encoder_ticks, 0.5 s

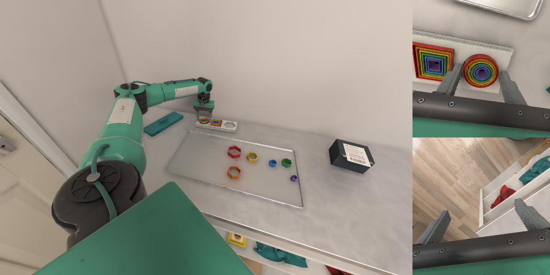R joints 146 80 -125 117 -73 104 -144, 430 -444 265, 0 0 -100, 0 100 0, 110. L joints 86 67 -95 66 92 -82 32, 611 639 34, 0 0 -100, -55 84 0, 64. Torso joints 551. Base. Head 48 41. Camera 110 63 551, 51 56 -65, 74 -67 0
3709,2955,629,3377,1223,3235,414,110,3025,2811,971,2796,3096,1118,2410,64,551,0,0,2048,2593,2512

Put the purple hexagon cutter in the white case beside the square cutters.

3709,2955,629,3377,1223,3235,414,110,3050,2816,992,2883,3082,1075,2450,32,551,0,0,2048,2592,2512
